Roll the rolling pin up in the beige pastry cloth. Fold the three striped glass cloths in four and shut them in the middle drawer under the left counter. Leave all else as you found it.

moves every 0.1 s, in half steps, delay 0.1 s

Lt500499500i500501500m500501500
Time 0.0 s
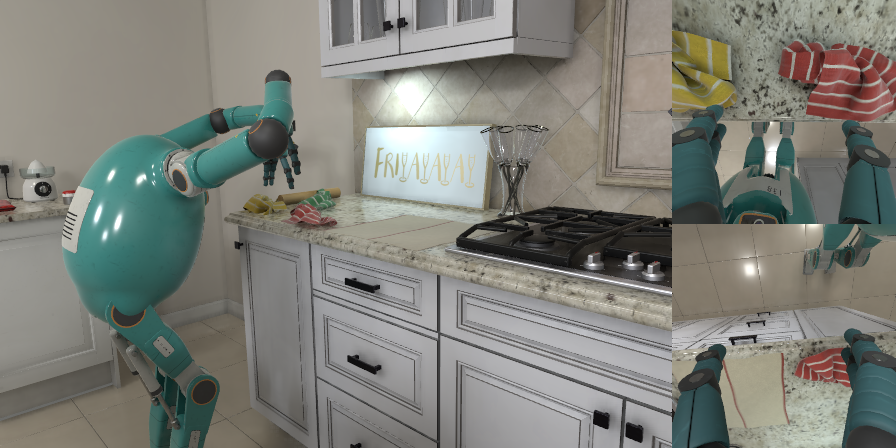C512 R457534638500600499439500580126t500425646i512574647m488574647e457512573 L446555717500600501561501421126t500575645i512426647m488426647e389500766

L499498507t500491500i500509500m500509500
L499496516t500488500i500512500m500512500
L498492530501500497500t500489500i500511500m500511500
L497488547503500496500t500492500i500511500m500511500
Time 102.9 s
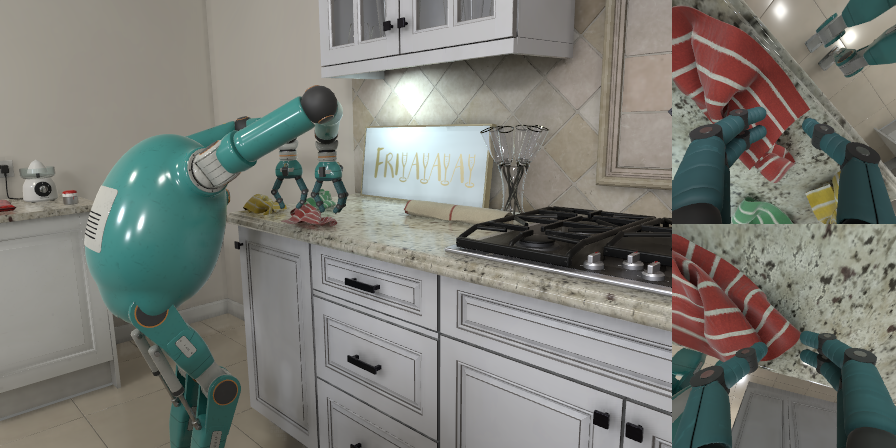C512 R489570676500600500588500452036t500473646i512525647m488526647e486493605 L456571700500600500401500513039t500529646i512473647m488473647e412509762

R500506500 L499506498
R498504501
L500502500
R500500500
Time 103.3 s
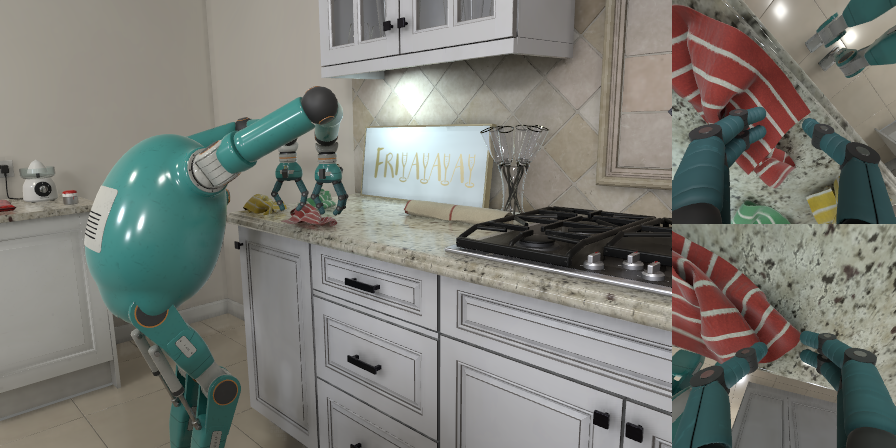C512 R489571676500600500588500452036t500473646i512525647m488526647e486494605 L456572700501600500401501513039t500529646i512472647m488472646e413509762

hold
hold
R500504500e498494501 L500504500
R500510500 L500510500
R500516500 L500514500
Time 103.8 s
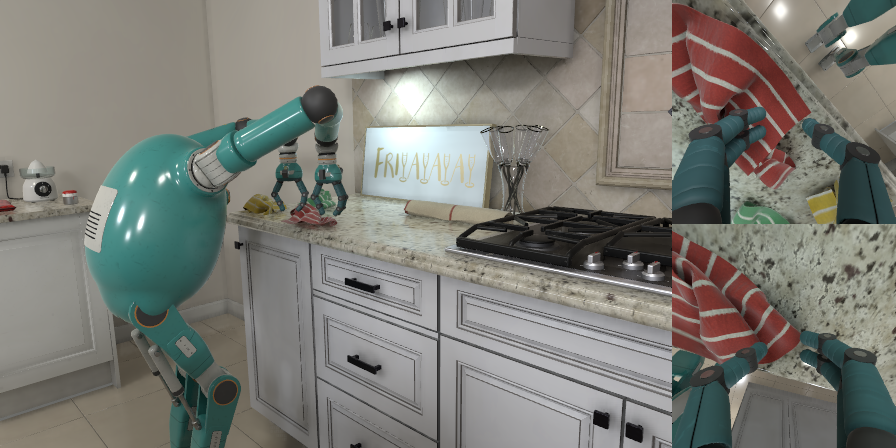C512 R489572676500600500588500452036t500473646i512525647m488526647e486493605 L456573700501600500401501513040t500529646i512472647m488472646e413510762

R499520498 L500518500
R500518500 L500520500
R500518500 L500520500
R500520500 L500520500
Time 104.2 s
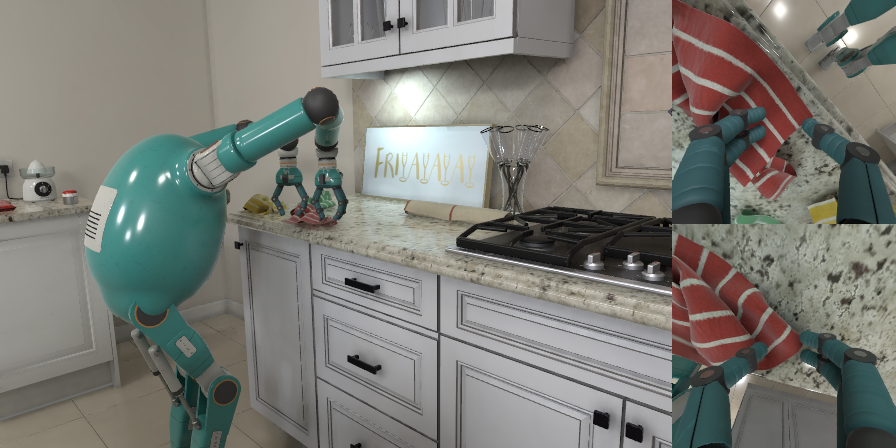C512 R489576676500600500588500452036t500473646i512525647m488526647e487494606 L456577700500600500401500513040t500529646i512472647m488472646e413512762

R498520501 L500518500
R498516501 L500516500
R500512500 L500512500
L500506500
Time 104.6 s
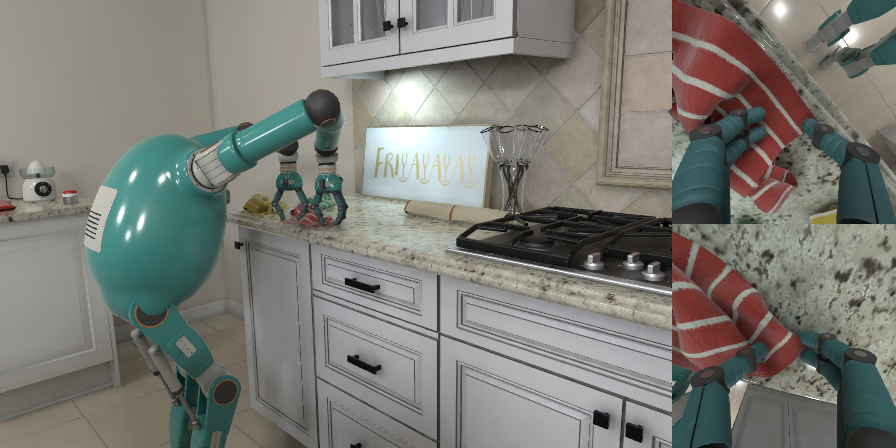C512 R489580676500600500588500452035t500473646i512525647m488526647e488495607 L456581700501600500401501513039t500529646i512472647m488472646e414514762

hold
R502506499500500500500
hold
hold
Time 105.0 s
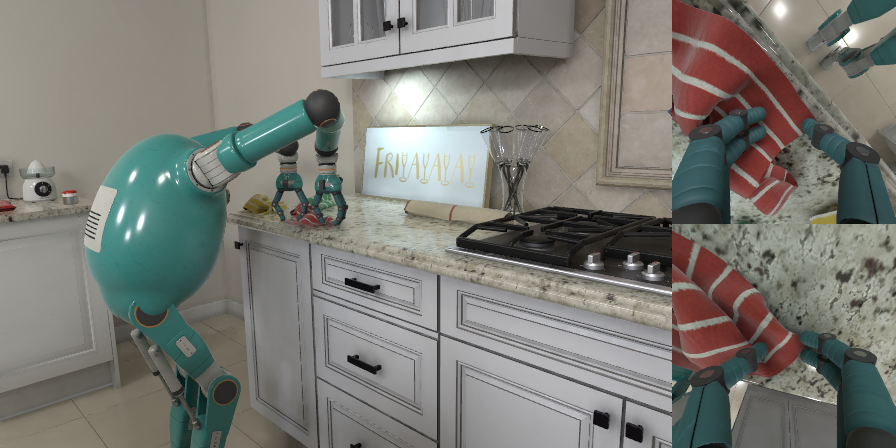C512 R489580676500600500588500452035t500473645i512525647m488526647e488495607 L456581700500600500401500513039t500529645i512472647m488472646e414514762

Rt500503500i500496500m500496500 Lt500496500i500504500m500504500
Rt500504500i500495500m500495500 Lt500495500i500505500m500505500
R500504500 Li500505500
Rt500504500i500495500m500495500 Lt500495500i500505500m500505500
R500504500t500504500i500495500m500495500 Lt500495500i500505500m500505500
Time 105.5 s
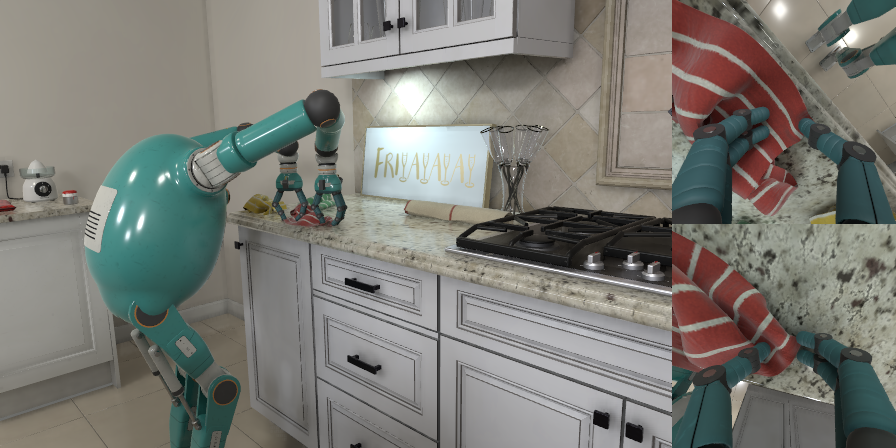C512 R488580676499600500588501452028t500477645i512521647m488522647e488496607 L456581700500600500401500513031t500525645i512477647m488477646e414514762

Rt500504500i500495500m500495500 Li500505500
R500504500t500504501i500495500m500495500 Lt500496500i500505500m500505500
R498504501t500504501i500495500m500495500 Lt500496500i500505500m500505500
Rt500504501i500495500m500495500 Lt500496500i500505500
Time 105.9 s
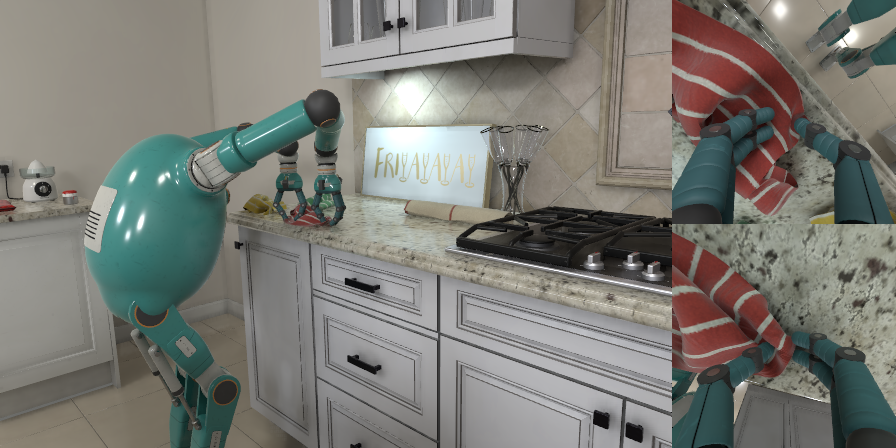C512 R488580676500600500588500452018t500481645i512516647m488516647e488495607 L456581700500600500401500513020t500519645i512482647m488482646e414514762

Rt500505500i500495500m500495500 Lt500496500i500505500m500505500
R499506498t500505500i500495500m500495500 Lt500496500i500505500m500505500
Rt500505500i500494500m500495500 Lt500496500i500505500
R500506500t500504500i500494500m500495500 Lt500496501i500505500m500505500
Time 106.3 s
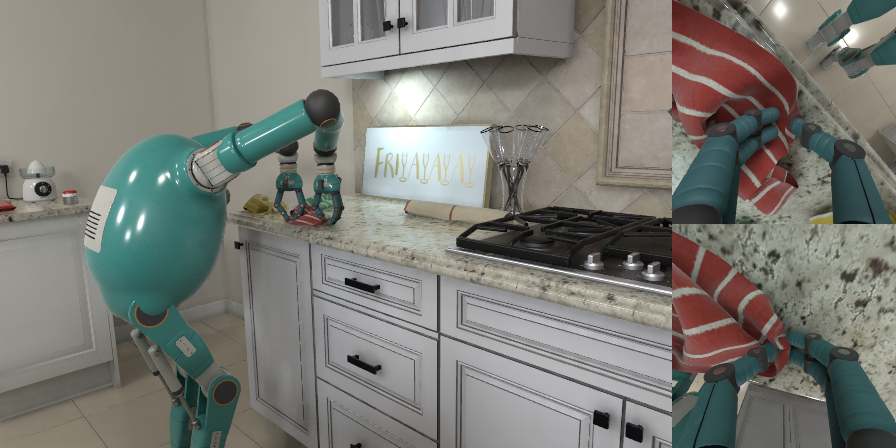C512 R488580676500600500588500452009t500485645i512512647m488511647e488495608 L456581700501600500401501513011t500515645i512487647m488486646e414514762

R500506500t500499500i500493499m500494500 Lt500496501i500505500m500505500
Rt500499500i500492499m500494500 Lt500496500i500505500m500505500
Ri500492499m500494500 Lt500495500i500505500m500505500
Ri500492499m500494499 Lt500495500i500505500m500505500
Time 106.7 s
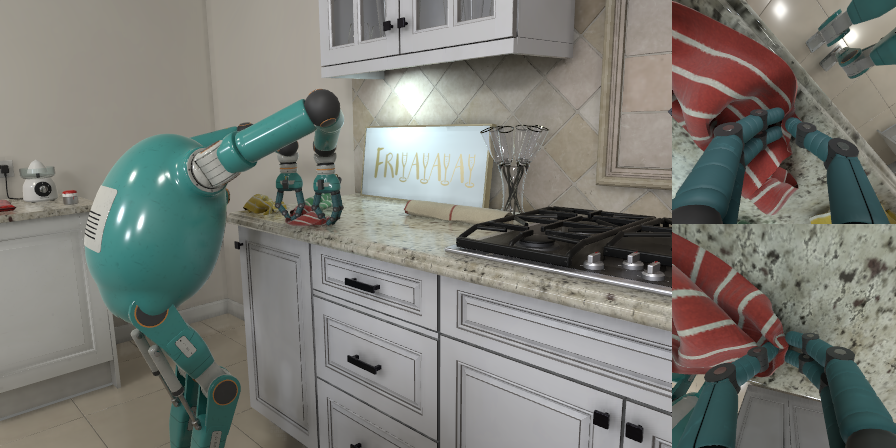C512 R488580676500600500588500452006t500485646i512510648m488506647e488495608 L456581700501600500401501513001t500510645i512492647m488491647e414514762

Ri500491499 Li500506500m500505500
Rt500506498i500493497m500494497 Lt500500499i500507499m500507499
Rt500517493i500486493m500488494 Lt500497499i500504499m500503499
Rt500525487i500480488m500481489 Lt500486494i500511495m500511495
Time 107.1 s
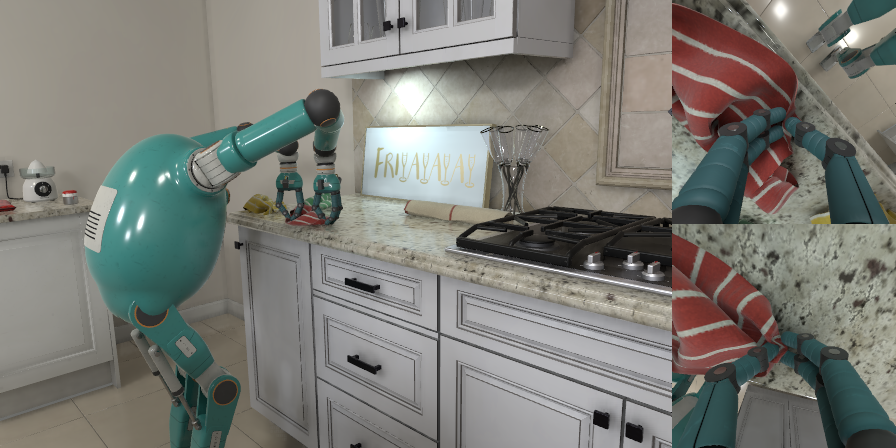C512 R488580676500600500588500452000t500486645i512504647m488501646e488495608 L456581700501600500401501513000t500511646i512495648m488494648e414514762

Rt500526485i500480488m500480488 Lt500476488i500518490m500517491
Lt500470482i500523486m500523487
Rt500525486
R501504497 Lt500474484
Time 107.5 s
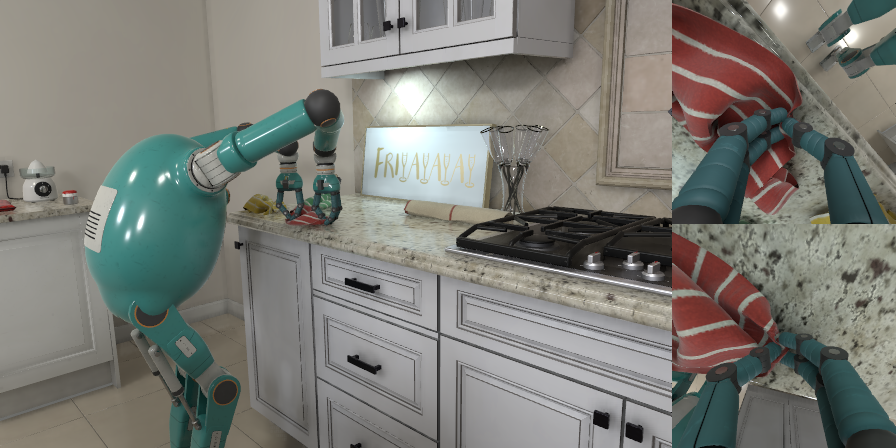C512 R488580677500600500588500452000t500488644i512503646m488500646e488495608 L456581700501600500401501513000t500506645i512496647m488496647e414514762

R501498497 L499496503
R499488498 L500486504
R499476498 L501474506
R498470496 L499468507e492476502
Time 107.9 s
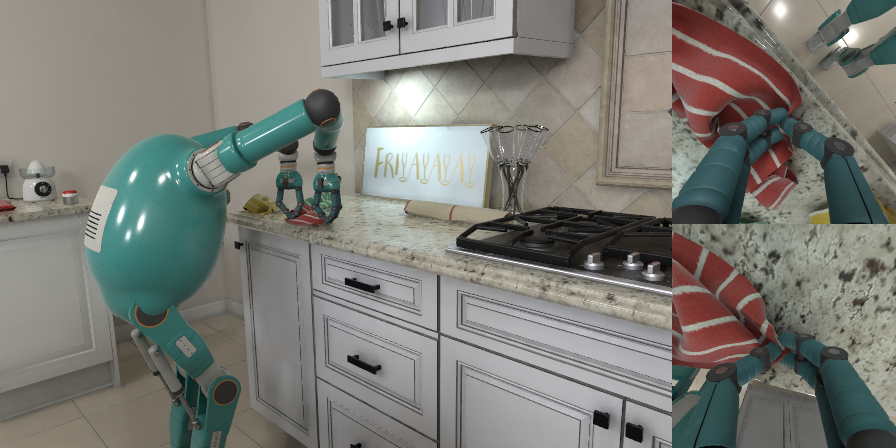C512 R488578676500600500588500452000t500489644i512502646m488500646e488495607 L456579700501600500401501513000t500506645i512496647m488496647e413513763

R497466499e489484492 L501464506
R497466499 L501466506
R499472498 L499470507
R499476498 L500474504
